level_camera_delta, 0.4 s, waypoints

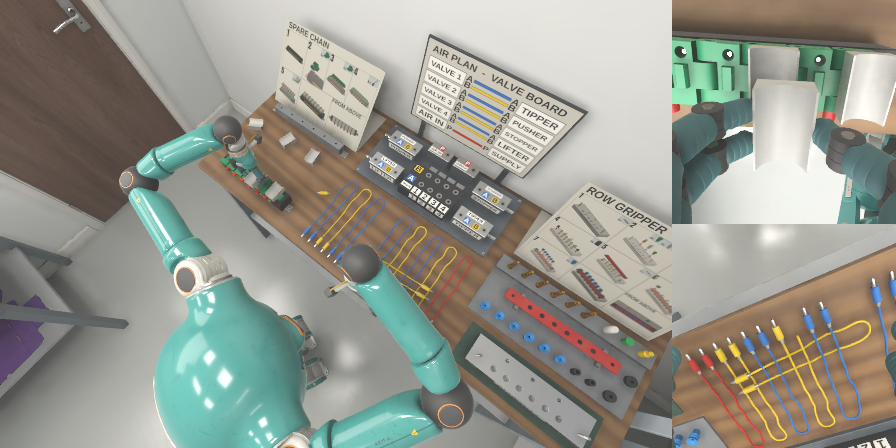R 12 817 147, 0 100 0, -51 0 86, 126, tips 0 -75 146, 12 74 147, -12 74 147. L -321 915 528, -1 100 -1, 78 0 -63, 32, tips 0 24 145, 12 -24 146, -12 -24 146. Base. Camera 1905, -5 93 36, 100 6 0

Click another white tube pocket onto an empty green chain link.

R500500500 L500500500500500500485t500488496i500510497m500510497 B488547500
